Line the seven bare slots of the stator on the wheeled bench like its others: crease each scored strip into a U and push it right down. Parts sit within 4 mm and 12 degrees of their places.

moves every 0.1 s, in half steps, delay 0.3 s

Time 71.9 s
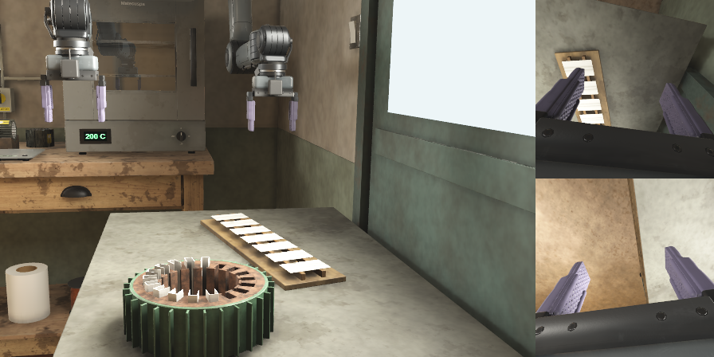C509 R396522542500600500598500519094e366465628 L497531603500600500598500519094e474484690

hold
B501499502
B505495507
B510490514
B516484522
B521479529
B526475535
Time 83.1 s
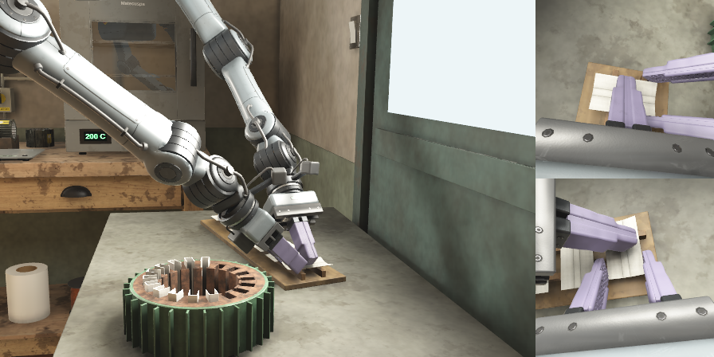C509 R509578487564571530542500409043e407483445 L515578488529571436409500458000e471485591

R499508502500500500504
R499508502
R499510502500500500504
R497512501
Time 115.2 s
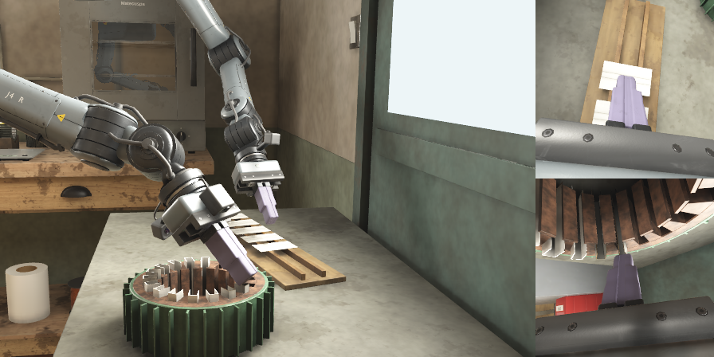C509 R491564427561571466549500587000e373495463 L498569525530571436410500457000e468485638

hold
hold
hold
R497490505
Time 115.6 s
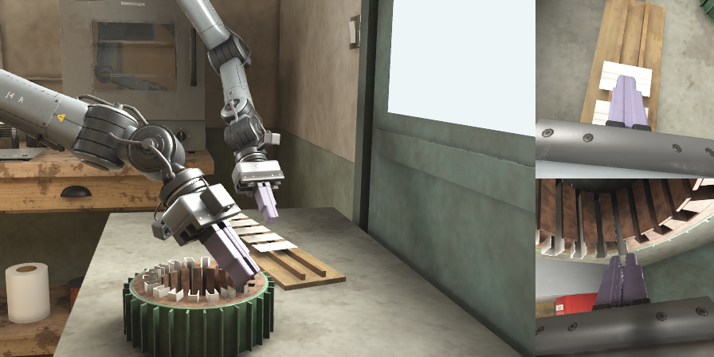C509 R492563427562571465549500587006e373495463 L498569525530571436410500457000e468485638

R495472511499496502500
R495452524488480507500
R495444538477462516540
R499450548470448521540
R500464555466442521540
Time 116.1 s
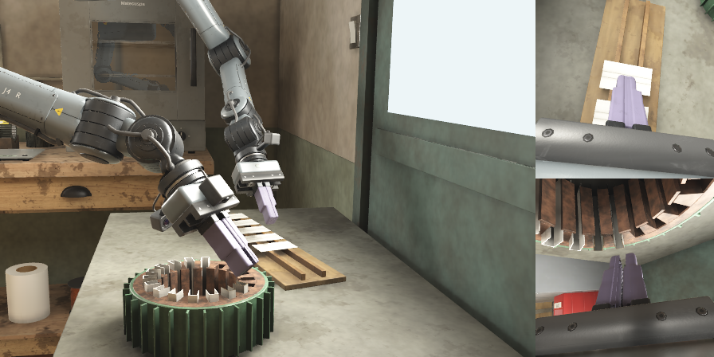C509 R491559429562571466546502589006e372495462 L498569525530571436410500457000e468485638

R501476558465440519540
R501482558463440518540
R503486559464438516529
R505492560465438514500
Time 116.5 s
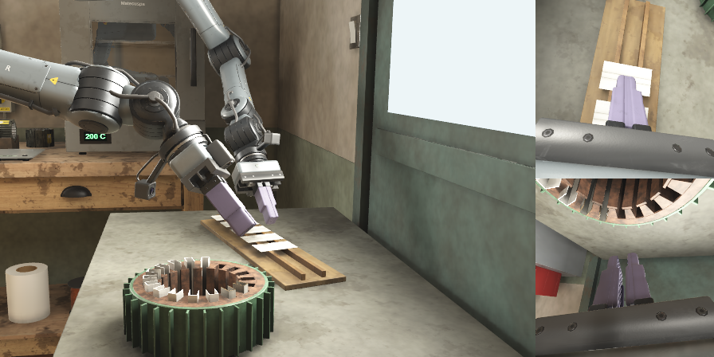C509 R490550440563573474506529596017e368489452 L498569525530571436410500457000e468485638

R504496562463440513500
R502498561462440511500
R505498560463438509500
R505502560463438509500
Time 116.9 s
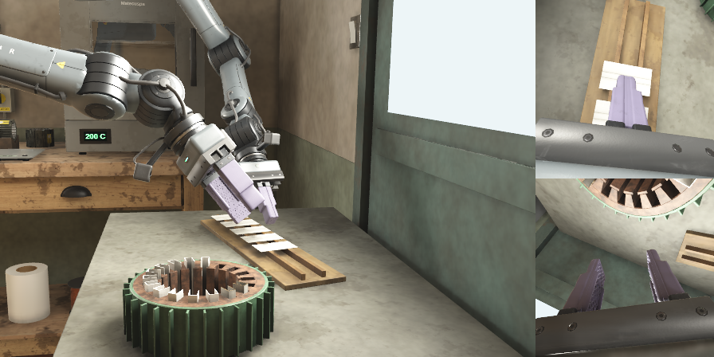C509 R491547453565574483460552575054e369483443 L498569525530571436410500457000e468485638

R505504560463438507500
R504506562463438504500
R503508559462438502500
R505510560462438500500
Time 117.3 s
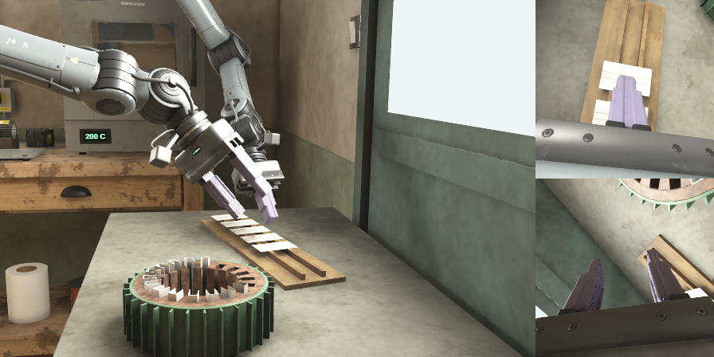C509 R491547467566575492430565531054e375480438 L498569525530571436410500457000e468485638

R505512560462438500500
R505512560461438497500
R504514557462438495500
R504518557461438495500
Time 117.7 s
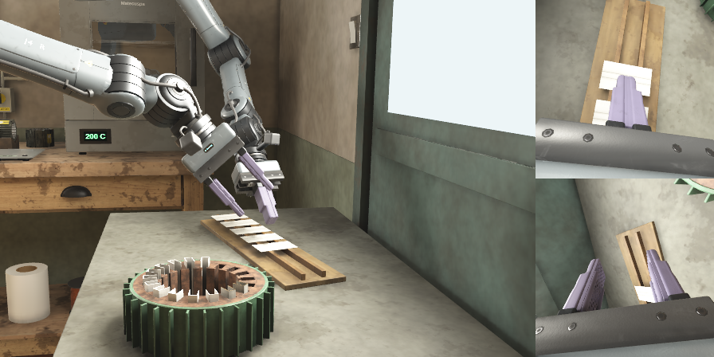C509 R492549480567575502428565476054e381479436 L498569525530571436410500457000e468485638

R503520559461440493500
R505520560462440491500
R505524555461438488500
R505526555462438487500
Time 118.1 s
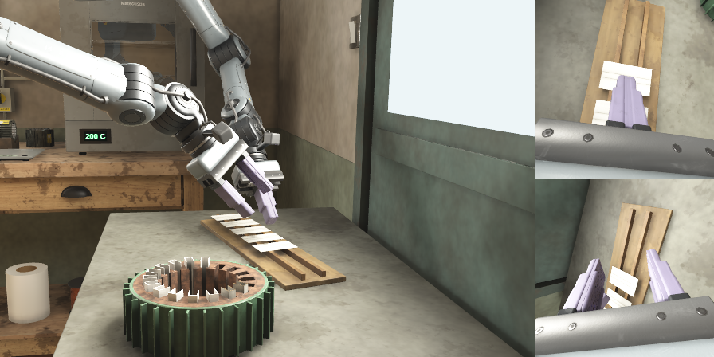C509 R493553493566574511453552429054e388479436 L498569525530571436410500457000e468485638

R504530553462440487500
R502534552463440485500
R503540546464442483500
R503544537467450485500
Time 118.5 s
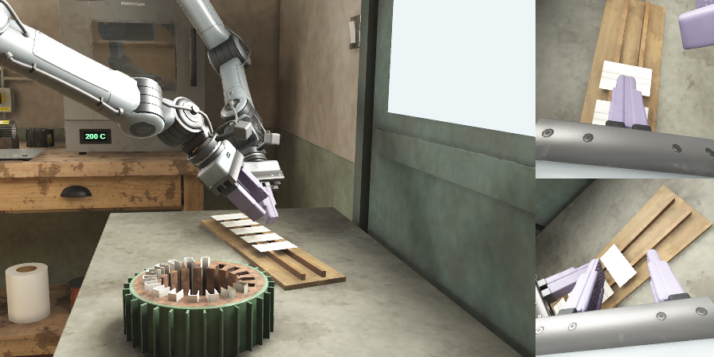C509 R494558506566572521497530405054e396480438 L498569525530571436410500457000e468485638

R501540525478468490500
R499532511491484496500
R498518504
hold
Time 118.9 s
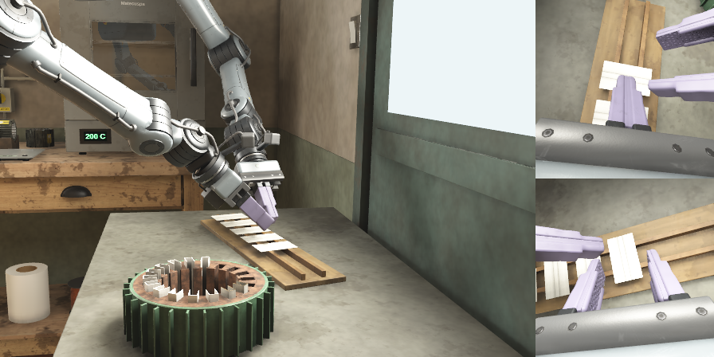C509 R494567515565571529538503408054e405482442 L498569525530571436410500457000e468485638

R500500500501500498500
hold
hold
R500516500499500502500 L506512487500502500500
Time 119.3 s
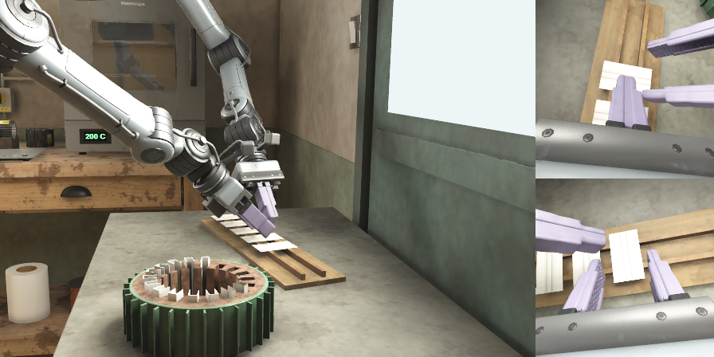C509 R494570516564571530542500409054e406483445 L498569525530571436410500457000e468485638

R500534500 L512524475
R500536500 L513528468
R500530500500502500495 L510526474
R500520500 L509520482
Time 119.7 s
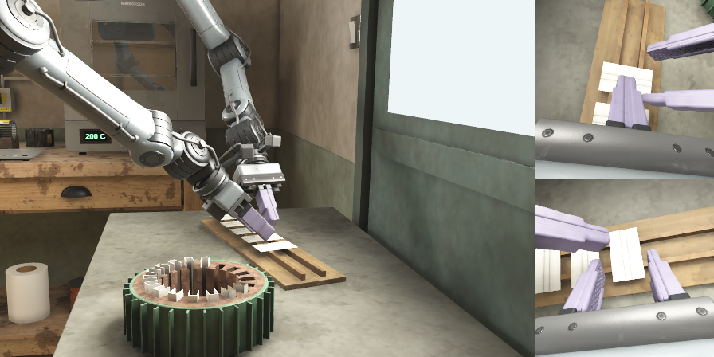C509 R494573516564571530542500409054e406483445 L499571523529571436409500458000e468486636

R499512502 L507512490
L503504495
L501500498
R500500500500500500494
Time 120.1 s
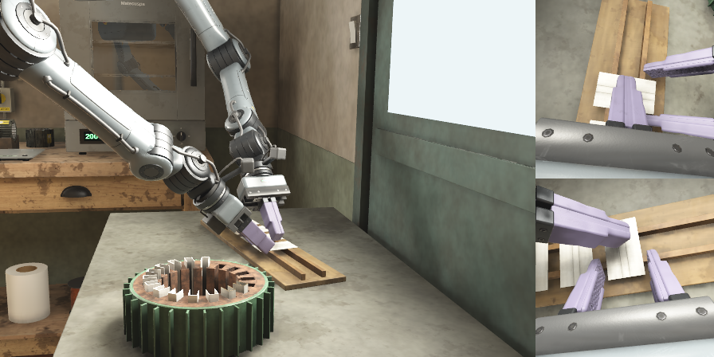C509 R494579516564571529541500409049e407486449 L501576518529571436409499458000e468488628

hold
R501500498499500502494
hold
hold
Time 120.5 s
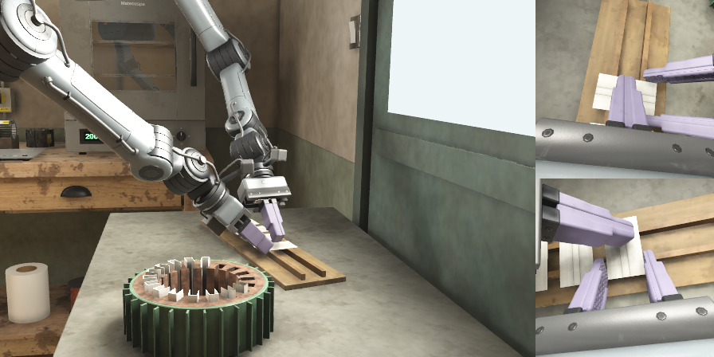C509 R494579516564571529541500409045e407486449 L502576517529571436409500458000e468488627

R502500501 L501504498
R504500502 L502506496
R504500502 L502506496
R504500502 L501506498
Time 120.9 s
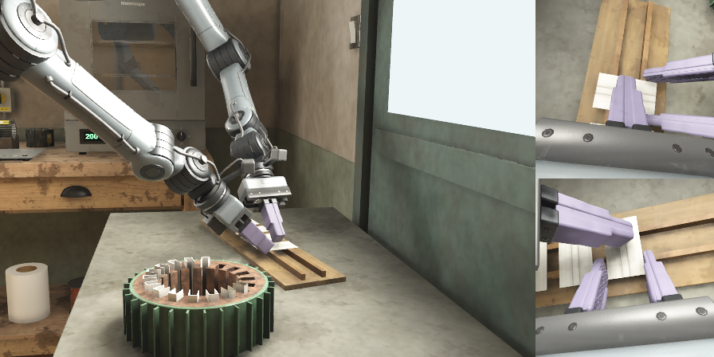C509 R495579516564571529541500409045e408486449 L502576517529571436409500458000e468488627

L500506500
R500496500 L499506502
R500492500 L499506502
R500494500
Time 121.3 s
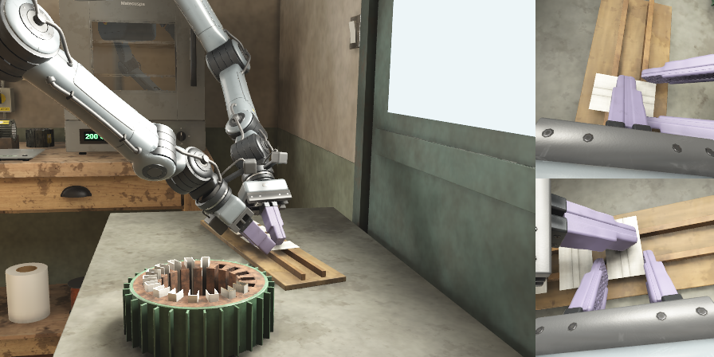C509 R495579517564571529541500409045e408486450 L502578517529571436409500458000e468489626

R500500500500500500494
R500502500
R500504500
R500506500500500500494
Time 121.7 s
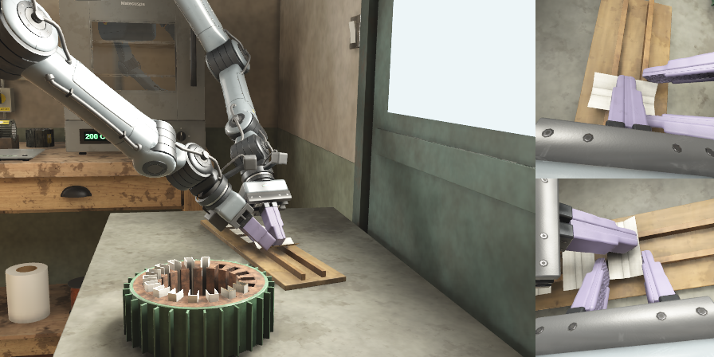C509 R495577517564571529541500409041e408485449 L502578517529570435409499458000e468489626

R500514500
R498512504500500500494
R497508505
R495514506499498502494
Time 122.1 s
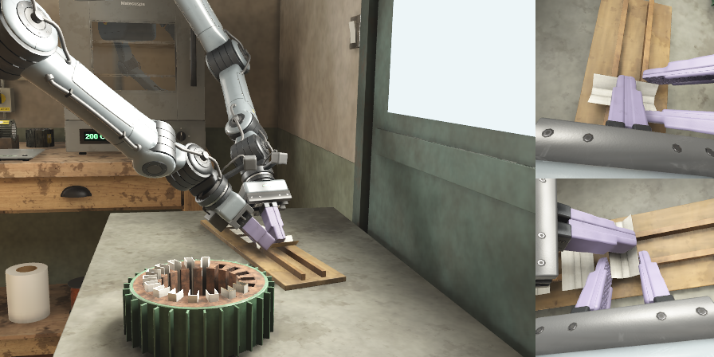C509 R496578516564571529541500409035e408485449 L502578517529570435409499458000e468489626

R495510506
hold
R495510506501500503490
R495510506501500503490
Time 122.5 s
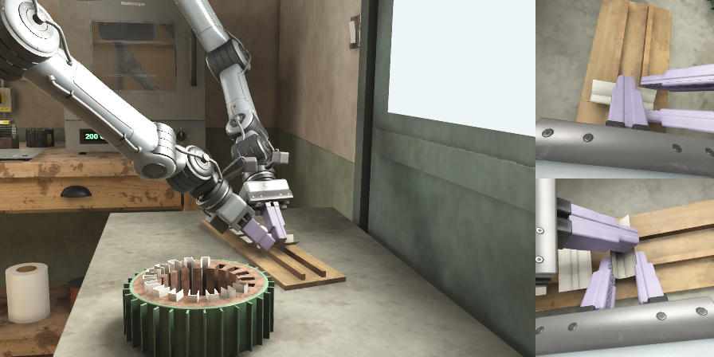C509 R496578516565571529542499409027e408486449 L503577516530570435409500458000e468489625

R495512506501500503503
hold
hold
R495510506499500502509
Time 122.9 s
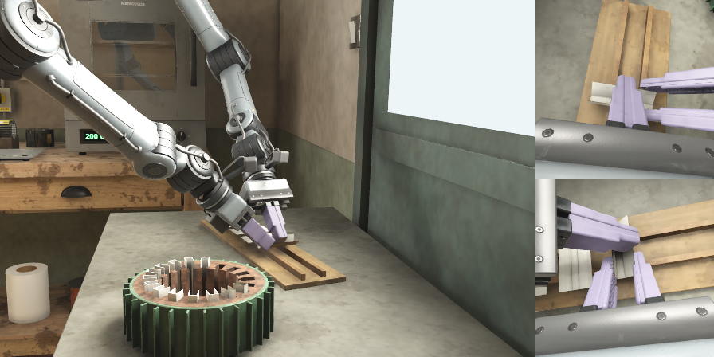C509 R496578516565571529542499409024e408486449 L503577515530570435409500458000e468489626

hold
R500498500500500500497
hold
hold
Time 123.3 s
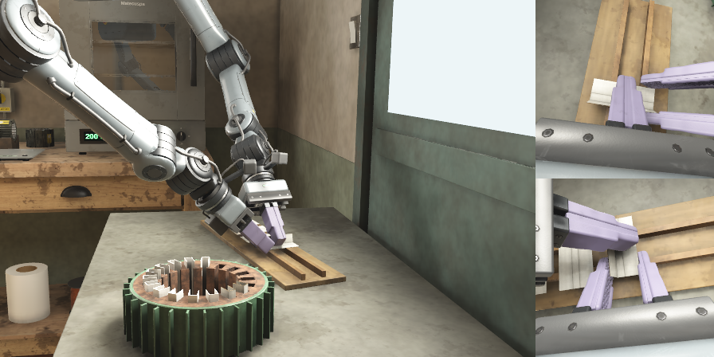C509 R495579517564571529542499409033e408486450 L502578517530570435409500458000e468489626

R498498499502500501496
R498500499502500501509
R501500498500500500500
hold
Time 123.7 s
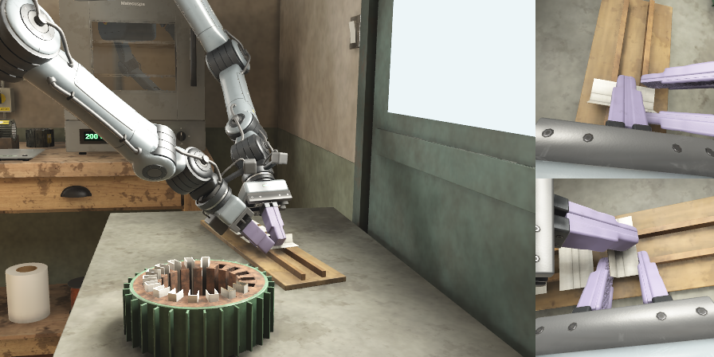C509 R495579517564571529542500409031e408486450 L502577517530570435409500458000e468489626

hold
hold
L498496504
R498500499500500500494 L498484504
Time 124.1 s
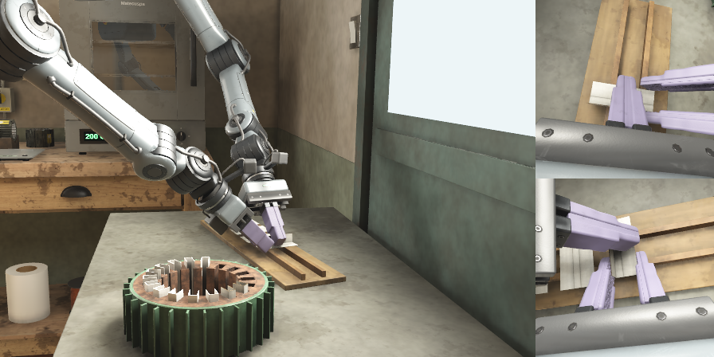C509 R495579517564571530542500409032e408486450 L502578516530570435409500458000e468489626

L498470504
L498464504
R499502502 L493472514
R499502502500500500494 L486482529
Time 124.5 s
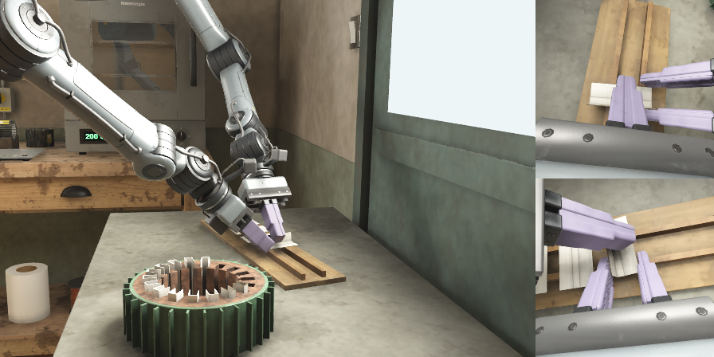C509 R495579516564571529542500409032e408486450 L502575517529571436409500458000e469488627

L478490547
R499506502 L473492562
R503502504500500500494 L471496566
R500502500 L482498538
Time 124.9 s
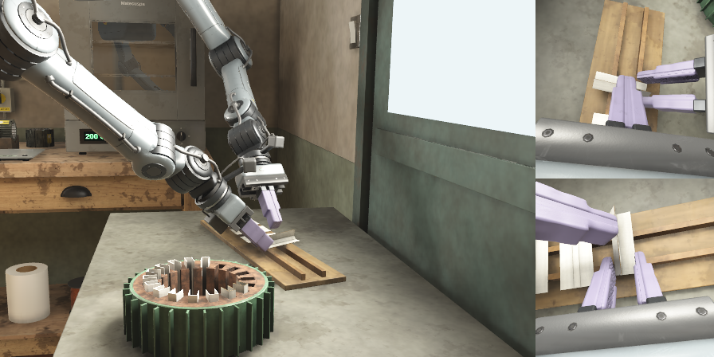C509 R495579516564571529542500409022e408486449 L500569521529571436409500458000e469486633

R501500498500500500494
hold
R500500500500500500497
hold
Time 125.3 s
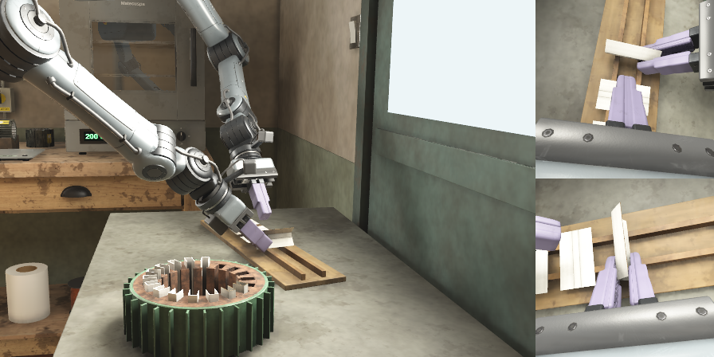C509 R495579517564571529542500409010e408486450 L495568532529571436409500458000e467483644

R500500500500500500497
hold
hold
R502496496498500499504
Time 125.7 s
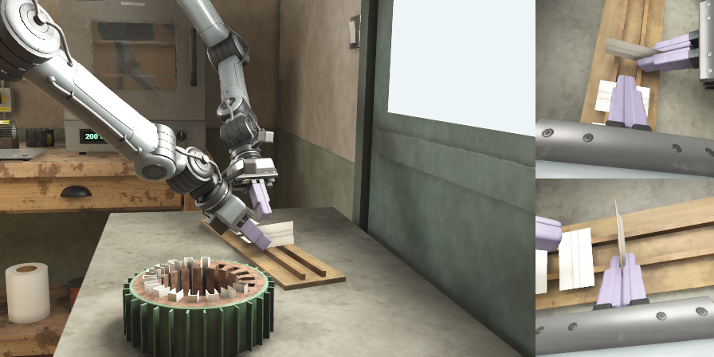C509 R495579517564571529542500409004e408486450 L495569532529571436409500458000e467483644

R503494493495500497500
R509496486489500495500
R512498479484500492500
R514498476482500491500
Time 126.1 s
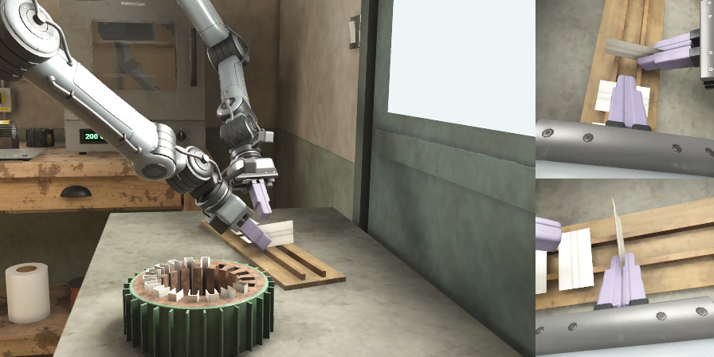C509 R496578516564571529542499409004e408486449 L495569532529571436409500458000e467483644

R511500476484500492500
R506504487489500495500
R502506496496500498526
hold
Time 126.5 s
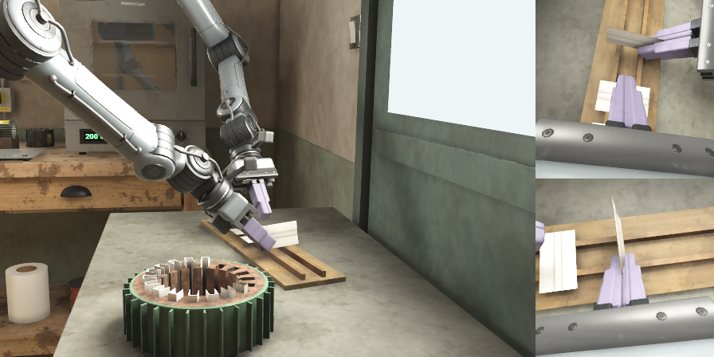C509 R498578511568570520542486410004e409485449 L495569532529571436409500458000e467483644

hold
hold
R496504503502500501500
R497504501513500506500
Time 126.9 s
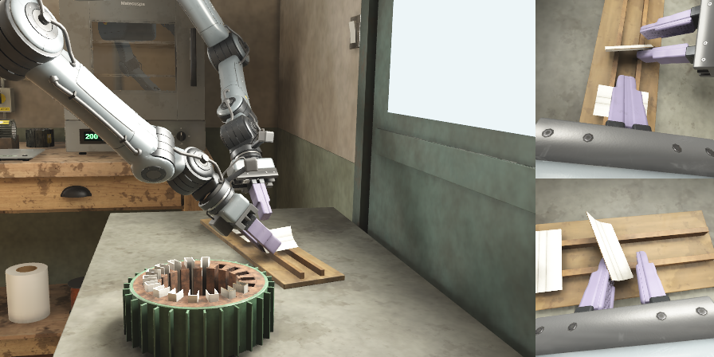C509 R499578510569570518541482411030e409486450 L495569532529571436409500458000e467483644

R497502501521500512540
R501498498516500508540
R500498500505500503540
R499502502502500501540
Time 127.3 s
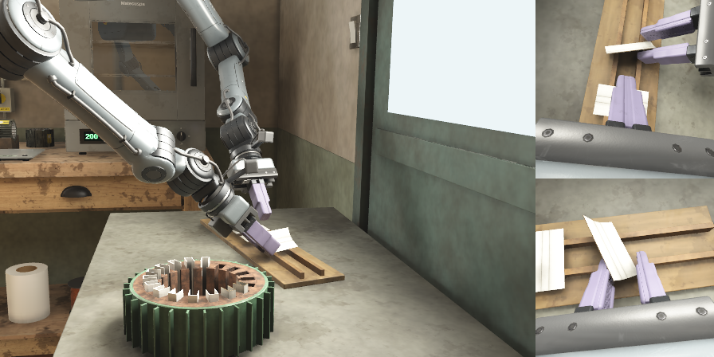C509 R498579510567571523542489410030e409485449 L495569532529571436409500458000e467483644

R499502502500500500540
R500500500500500500540
R500500500500500500537
R500500500
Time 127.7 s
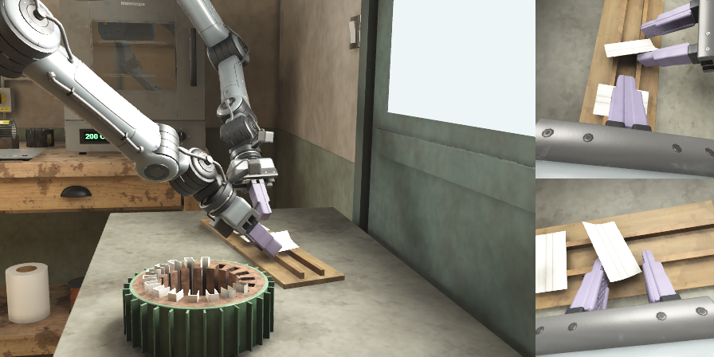C509 R499579510565571526542495409050e409484448 L495569532529571436409500458000e467483644

hold
hold
hold
hold
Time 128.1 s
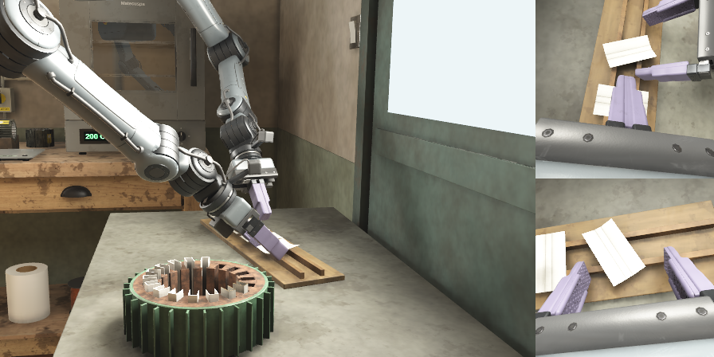C509 R499579510565571526542495409094e409485448 L495569532529571436409500458000e467483644

hold
hold
hold
hold
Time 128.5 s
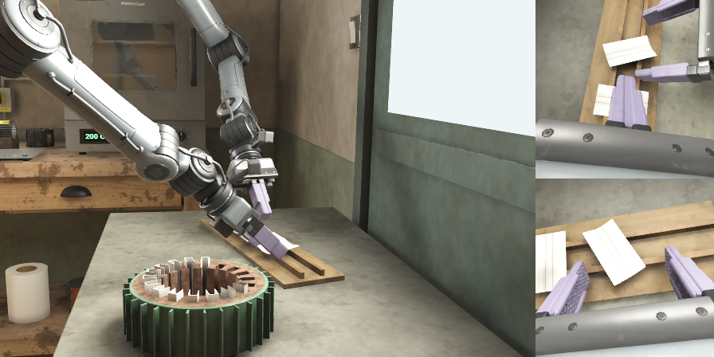C509 R498579510565571526542495409094e409485448 L495569532529571436409500458000e467483644

hold
hold
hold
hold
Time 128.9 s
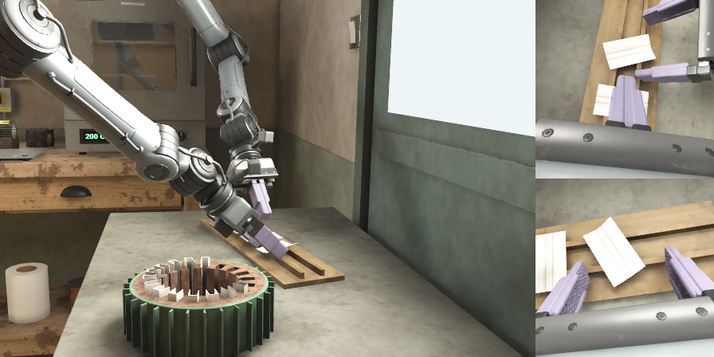C509 R498579510565571526542495409094e409485448 L495569532529571436409500458000e467483644

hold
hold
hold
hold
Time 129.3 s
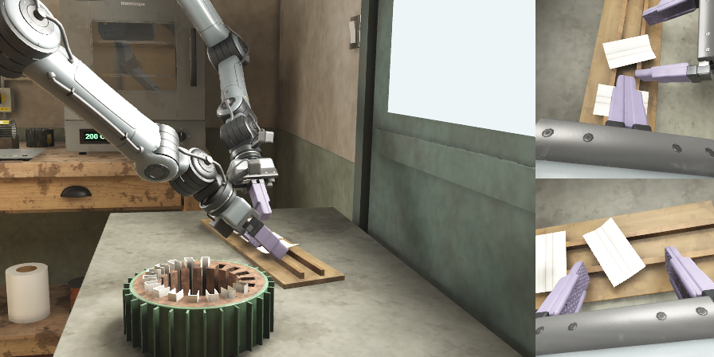C509 R498579510565571526542495409094e409485448 L495569532529571436409500458000e467483644

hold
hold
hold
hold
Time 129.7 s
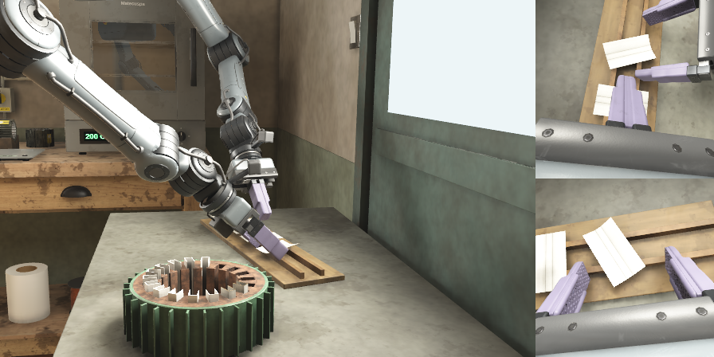C509 R498579510565571526542495409094e409485448 L495569532529571436409500458000e467483644

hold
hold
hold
R500496500499494502494 L503500495
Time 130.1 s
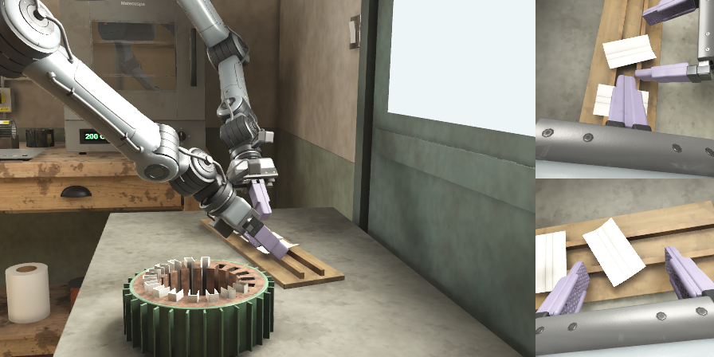C509 R498579510565571526542495409094e409485448 L495569532529571436409500458000e467483644

R500492500501488503500 L507502486
R501492498502480501500 L511502476
R500494500503474504500 L512504470
R498496499503472504500 L514506471
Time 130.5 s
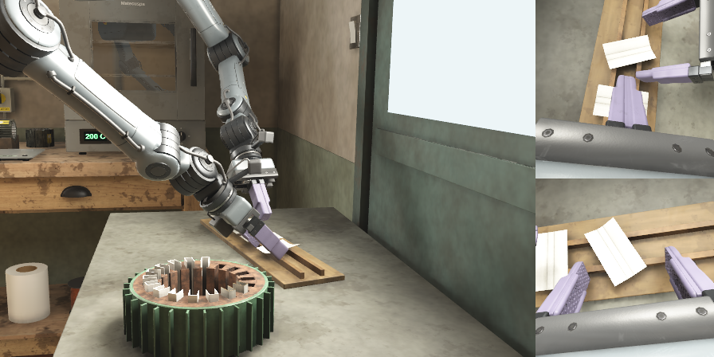C509 R498578511564572528545495411094e409484448 L495569531529571436409500458000e467483644

R500498500504472502500 L515504469
R497500501504470502500 L515504469
R497500501504472502500 L514504471
R500502500502478501494 L511504476
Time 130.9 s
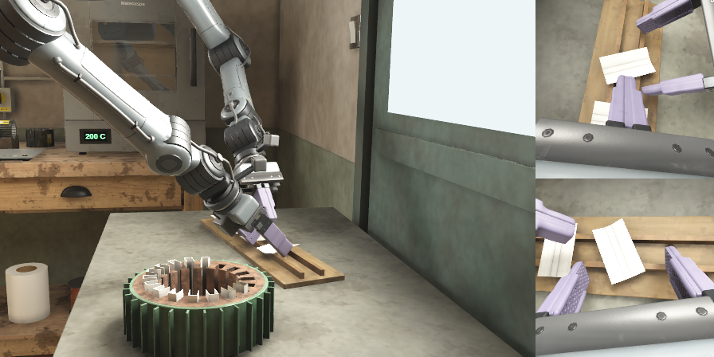C509 R498577510556572541561497421094e413480444 L498570525529571436409500458000e468485638

R499502502503484499500 L508502484
R499502502502492501494 L503502493
hold
R500500500500500500494
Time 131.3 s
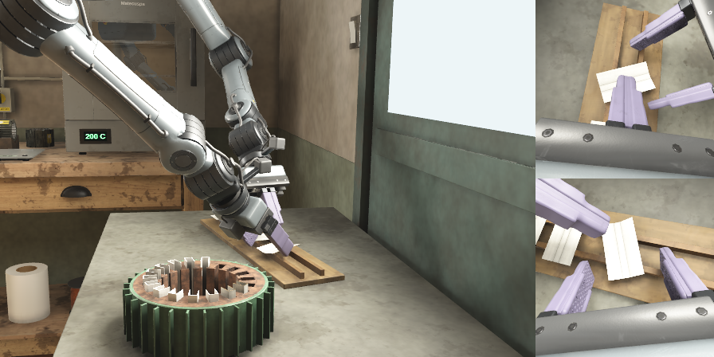C509 R498577511547571552575499434082e417477443 L501571519529571436409500458000e469486632

hold
R500500500500500500494
hold
R500498500500500500494
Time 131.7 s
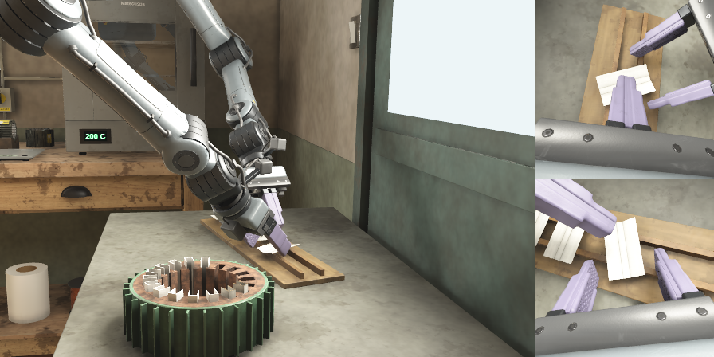C509 R498578511546571554576500435070e418477444 L501571518529571436409500458000e470487631

hold
R500500500500500500494
hold
R500500500500500500494
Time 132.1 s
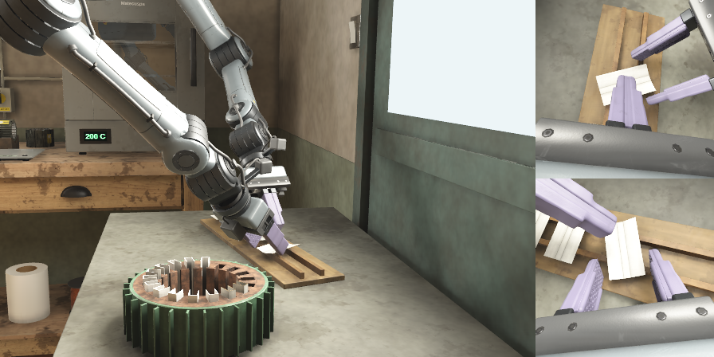C509 R498577511546571554576500435058e418477444 L501571518529571436409500458000e470487631

hold
R500500500500500500497
R500500500500502500500
R499502502500510500497
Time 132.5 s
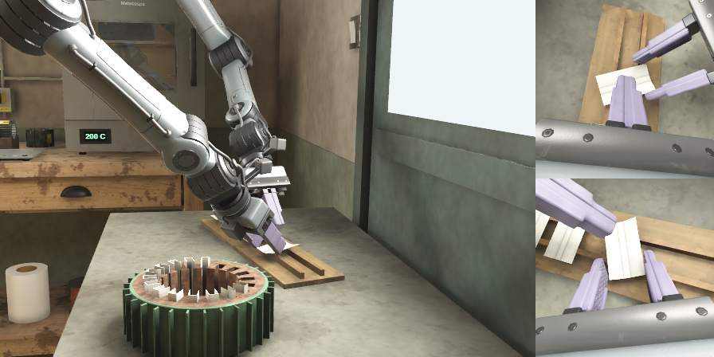C509 R498577511546571554576500435046e418477444 L501571518529571436409500458000e470487631

R498502504500518500500
R497502507500526500500
R497500505500524500500
hold
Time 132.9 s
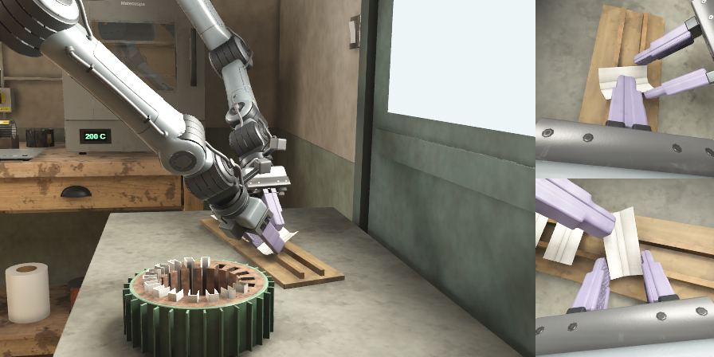C509 R498577511548571551573500431041e417477443 L501571518529571436409500458000e470487631

hold
hold
hold
R499500502500506500500
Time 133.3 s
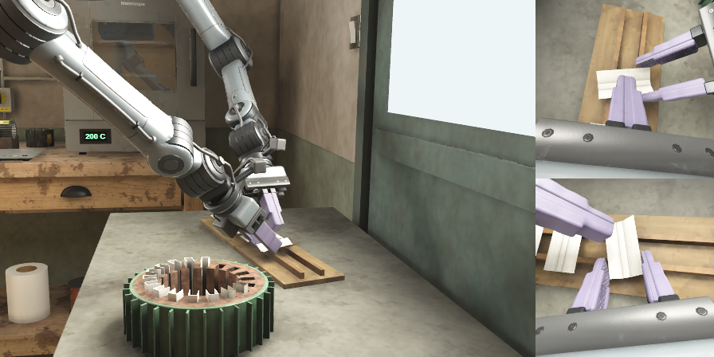C509 R497577512554571545564500423041e413480444 L501571519529571436409500458000e470487631

R499500502500516500500
R497502505500524500500
R498500508500528500500
R499500506500526500500
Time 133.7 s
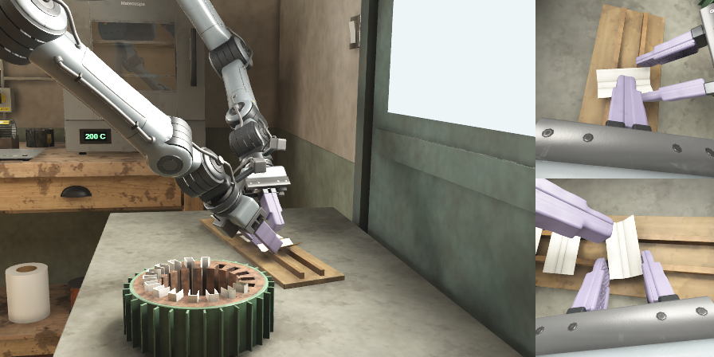C509 R498577511556571543561500421041e413480444 L501571518529571436409500458000e470487631

R501498503501520498507
R500500500
hold
hold
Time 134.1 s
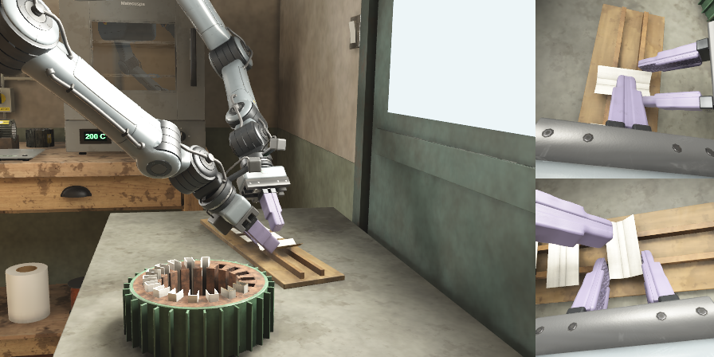C509 R497578513563571532545500411041e409484447 L501571519529571436409500458000e470487631

hold
R500506500
R500512500
hold
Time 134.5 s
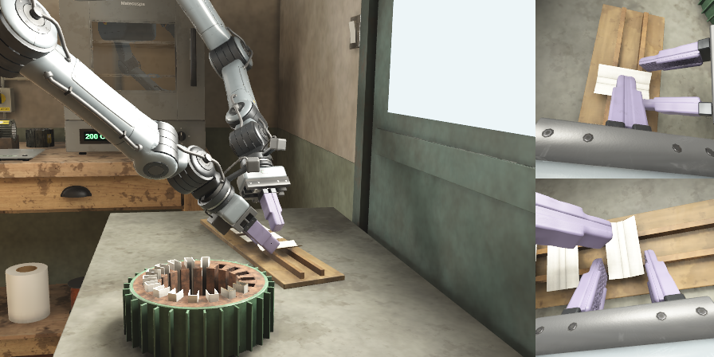C509 R497578513564570530542500409048e408484448 L501571518529571436409500458000e470487631

hold
hold
hold
hold
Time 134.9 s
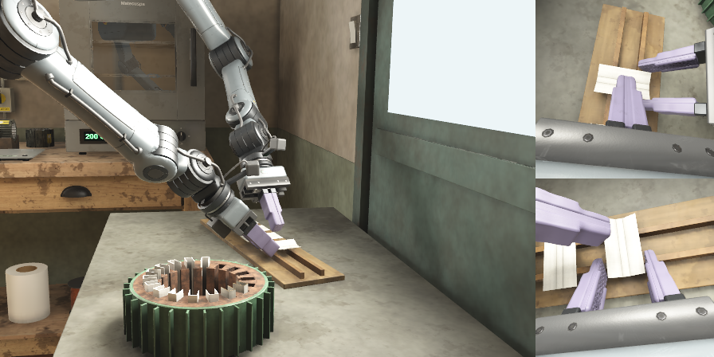C509 R497579513564570530542500409048e408485448 L501571519529571436409500458000e470487631

hold
hold
hold
L506508487
